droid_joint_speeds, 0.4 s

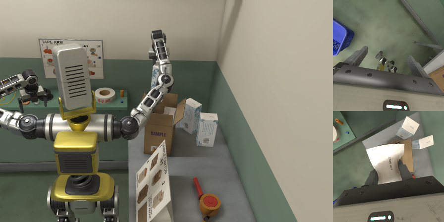R joints 120 39 -88 50 84 -112 18, 543 -390 540, 19 -14 -97, -19 -98 10, 49. L joints 113 74 -87 131 100 -104 88, 333 292 385, 18 11 -98, 50 -86 0, 110. Torso joints 476. Base. Camera -1164 -247 1400, 82 -10 -56, -7 -100 7

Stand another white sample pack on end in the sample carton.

[-0.32, 0.22, 0.05, 0.41, -0.01, 0.22, 0.22, 0.56, 0.00, 0.00, 0.00, 0.00, 0.00, 0.00, 0.00, 0.00, 0.000, 0.000, 0.000, 0.000]
